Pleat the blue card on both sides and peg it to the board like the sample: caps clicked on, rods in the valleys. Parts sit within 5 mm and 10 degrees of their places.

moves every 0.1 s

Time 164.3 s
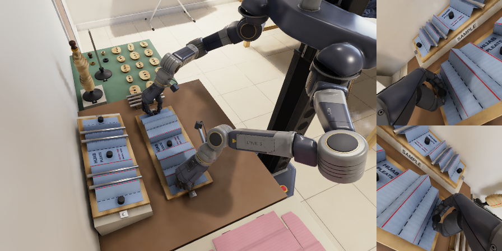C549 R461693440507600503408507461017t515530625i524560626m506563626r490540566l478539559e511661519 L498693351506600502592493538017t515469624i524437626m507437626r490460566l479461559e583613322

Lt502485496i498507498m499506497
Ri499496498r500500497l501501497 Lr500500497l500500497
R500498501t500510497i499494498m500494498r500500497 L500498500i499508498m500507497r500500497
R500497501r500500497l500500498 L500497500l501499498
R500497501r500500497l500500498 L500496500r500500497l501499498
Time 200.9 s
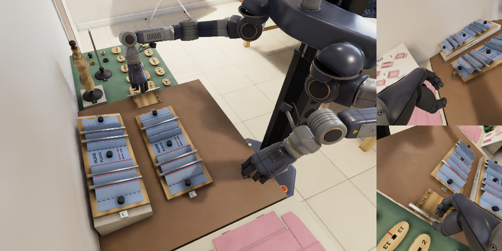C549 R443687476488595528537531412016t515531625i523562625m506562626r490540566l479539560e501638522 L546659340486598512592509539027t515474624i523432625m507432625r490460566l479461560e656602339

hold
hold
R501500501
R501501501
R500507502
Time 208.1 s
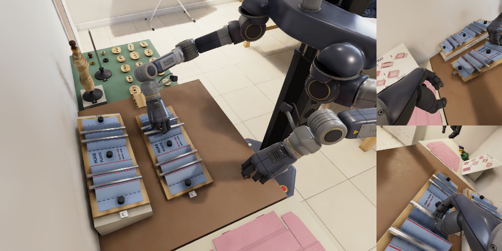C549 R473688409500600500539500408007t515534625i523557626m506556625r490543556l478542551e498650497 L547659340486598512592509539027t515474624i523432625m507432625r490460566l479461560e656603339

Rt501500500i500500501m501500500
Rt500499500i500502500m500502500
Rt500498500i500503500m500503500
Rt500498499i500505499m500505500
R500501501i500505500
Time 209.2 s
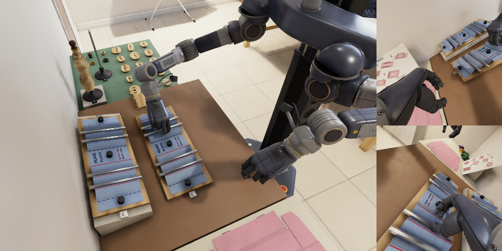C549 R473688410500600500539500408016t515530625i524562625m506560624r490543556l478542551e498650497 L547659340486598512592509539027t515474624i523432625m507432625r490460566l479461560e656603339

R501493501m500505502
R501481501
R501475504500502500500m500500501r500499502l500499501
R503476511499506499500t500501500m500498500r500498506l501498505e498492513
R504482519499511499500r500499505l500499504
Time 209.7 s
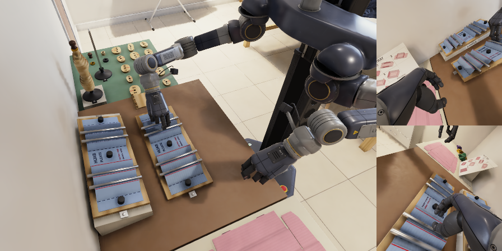C549 R474679412500600500535500406018t515530625i524562625m506563626r490542558l478540553e497647500 L546659340486598512592509539027t515474624i523432625m507432625r490460566l479461560e657603339

R504488527498515499500t500501500r500499503l500499503
R505491530498517498500r500498504l500500502
R506492531498518498500t500501500
R506492531498518498500r500499503l501500502
R506492531498518498500r500500502e519507530
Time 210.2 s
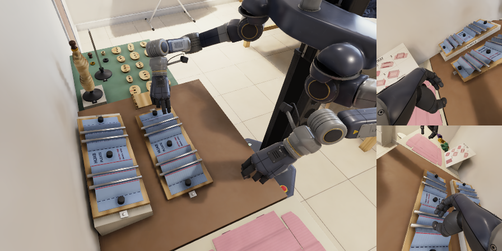C549 R477674427502600495503495400016t515531625i524562625m506562625r490539564l478540557e506653518 L546659340486598512592509538027t515474624i523432625m507432625r490460566l479461560e657603339

R506492530499518498500l500500502
R505492531499517498500r500501501
R505492531498517498500
R506491530498518499500
R506492530499518499500l501499501
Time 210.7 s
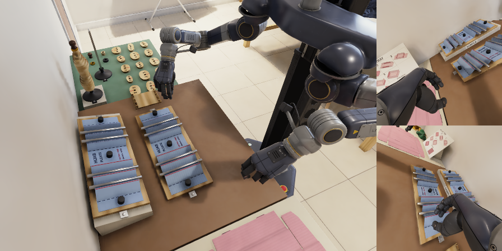C549 R479669444503600491468492405016t515531625i524562625m506562625r490540566l478540559e518658532 L546659340486598512592509538027t515474624i523432625m507432625r490460566l479461560e656602339

R506492531499518498500e523504520
R506492531498518498500
R506492530498517498500
R506492530499517498500
R506492530499518498500
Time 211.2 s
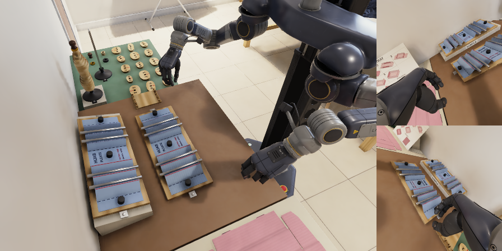C549 R483665460503599486438491422016t515531625i524562625m506562625r490540566l479539560e532661541 L546659340486598512592509538027t515474624i523432625m507432625r490460566l479461560e656602339

R506492531498518498500
R506492531498517498500e523502511
R506492530499517498500
R506492530499518499500
R505492528499517499500
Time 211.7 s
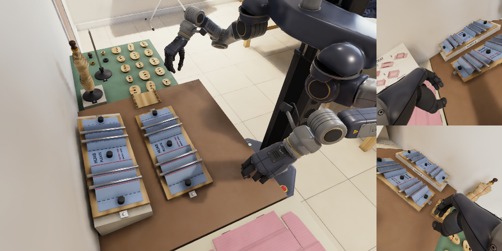C549 R485661477500598482415490449016t515531625i524562625m506562625r490540566l479539560e545663546 L546659340486598512592509538027t515474624i523432625m507432625r490460566l479461560e656602339

R505494523499513498500
R503496516499509499500
R502498507
hold
hold
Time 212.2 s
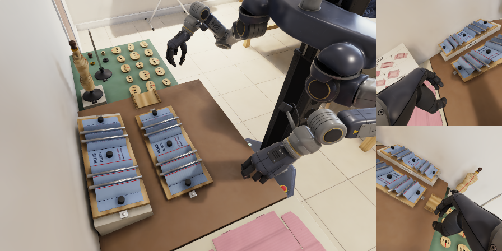C549 R487659484499598481408491461016t515531625i524562625m506562625r490540566l479539560e550664547 L546659340486598512592509539027t515474624i523432625m507432625r490460566l479461560e656602339

hold
hold
R500507484500500503500t500492500i500508500m500508500
R499515467500501507500t500485500i500515500m500515500e495513487
R499519457500501509500
R499520453500501510500
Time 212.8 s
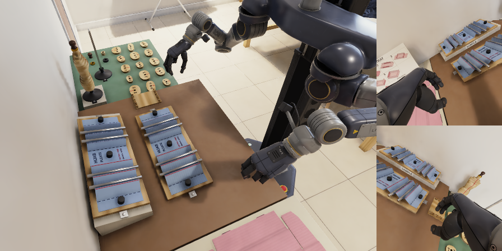C549 R485664472490598481409484462041t515519625i524575625m506575625r490540566l479539560e547669542 L546659340486598512592509539027t515474624i523432625m507432625r490460566l479461560e656602339

R499520452500501511500
R499520452500501511500
R499520452500502511500e495521470
R499521452500502511500e497518470
R498521452499501511500e499517469
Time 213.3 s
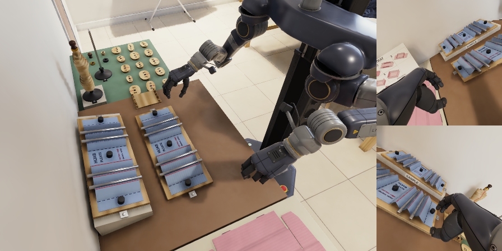C549 R484676445471594482413466464046t515516625i524577625m506577625r490540566l479539560e544680526 L546659340486598512592509539027t515474624i523432625m507432625r490460566l479461560e656602339

R498520454499501511500e501516469
R499517460500501510500
R499515469500501508500
R499514484
R499514497
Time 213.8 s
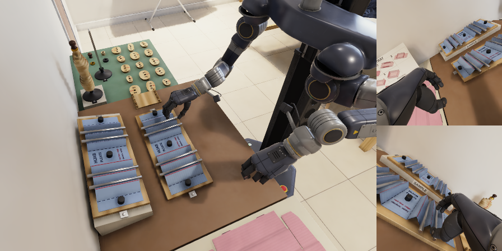C549 R483686425457589482418454465046t515516625i524577625m506577625r490540566l479539560e545686512 L547659340486598512592509539027t515474624i523432625m507432625r490460566l479461560e656602339

R498511504500500501500
R499507505
R499502505
R498500505
R498499505
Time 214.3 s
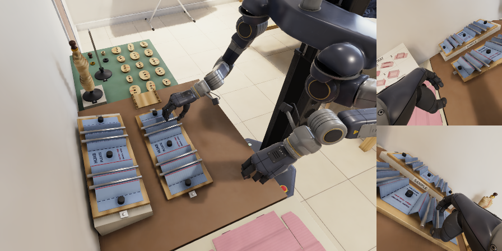C549 R482689426457588482419453465046t515516625i524577625m506577625r490540566l479539560e546686516 L547659340486598512592509539027t515474624i523432625m507432625r490460566l479461560e656602339

R499499505
Rt499500500
hold
R501497499t498500500
R503494496
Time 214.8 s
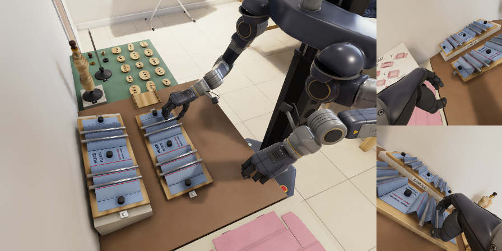C549 R481689427457588482419453466046t516516625i524577625m506577625r490540566l479539560e546686516 L547659340486598512592509539027t515474624i523432625m507432625r490460566l479461560e656602339

R503489495
R502483500
R502481516500500497500
R502482533500499493500t501500500
R502481544499499491500
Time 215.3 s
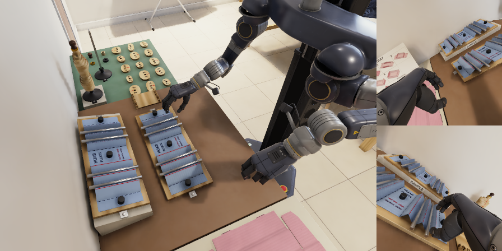C549 R483681433461590482417457465046t515516625i524577625m506577625r490540566l479539560e545685517 L546659340486598512592509538027t515474624i523432625m507432625r490460566l479461560e656602339

R502480548500499490500e499484532
R503479549500499489500e498481533
R503479549500499489500
R503479548500499489500
R504479548500498489500
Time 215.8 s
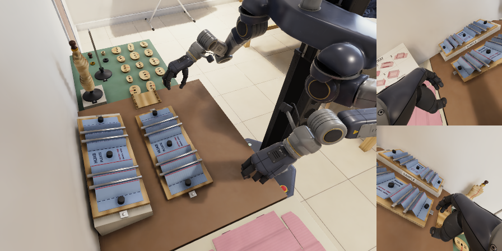C549 R484669460480596481410474464046t515516625i524577625m506577625r490540566l479539560e546675534 L546659340486598512592509538027t515474624i523432625m507432625r490460566l479461560e656603339

R504479548500498489500
R503480547500499489500e506476527
R503482541500499491500e506478522
R503485532500499493500e504484516
R503492517500499496500
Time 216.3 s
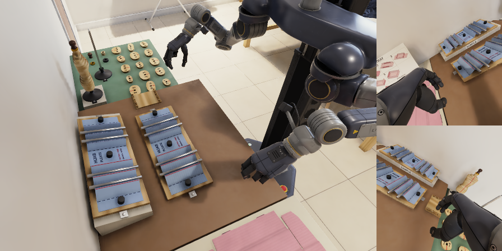C549 R487659483497598481408490462046t515516625i524577625m506577625r490540566l479539560e549664547 L546659340486598512592509538027t515474624i523432625m507432625r490460566l479461560e656602339

hold
hold
R500500500
hold
hold
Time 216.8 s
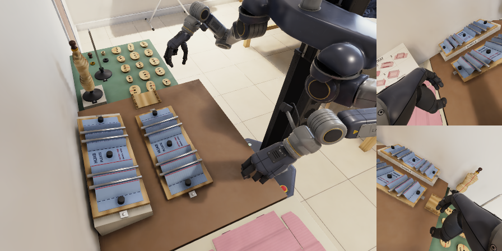C549 R487659484499598481408491461046t515516625i524577625m506577625r490540566l479539560e549663547 L546659340486598512592509539027t515474624i523432625m507432625r490460566l479461560e656602339

hold
hold
hold
R501500500
hold
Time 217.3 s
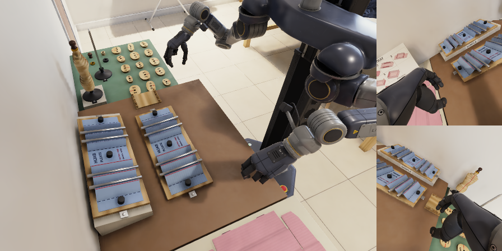C549 R487659484499598481408491461046t515516625i524577625m506577625r490540566l479539560e549663547 L546659340486598512592509538027t515474624i523432625m507432625r490460566l479461560e656602339

hold
hold
hold
hold
hold
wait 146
done
